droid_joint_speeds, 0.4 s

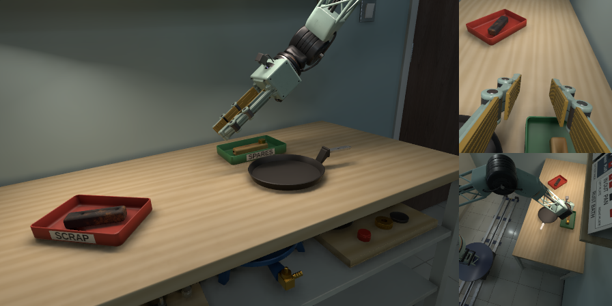R joints -24 68 71 82 45 54, 937 655 918, 8 80 -60, 100 -9 0, 53. Torso joints 222. Camera 241 927 1115, 87 -35 -34, -40 -91 -8

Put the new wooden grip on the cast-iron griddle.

[0.27, 0.10, -0.17, -0.28, 0.30, -0.02, 0.70, 0.000]
